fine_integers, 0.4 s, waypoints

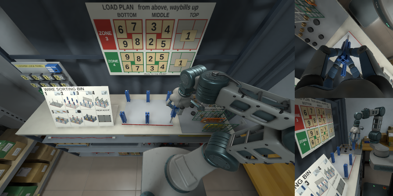R 357 3 1079, 20 -2 -98, 1 100 -2, 20, tips 0 -19 157, 20 0 157, 0 19 157, -20 0 157. Base. Camera 17 165 1552, 65 2 -76, 2 -100 0
35732,290,107948,113,29432,-242,1972,0,-1940,15682,1973,0,15724,0,1932,15673,-1974,0,15670,0,0,0

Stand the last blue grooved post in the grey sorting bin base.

35799,292,100449,118,29430,-221,483,0,-671,15078,-29,-300,14621,0,137,14700,-177,-300,14772,0,0,0
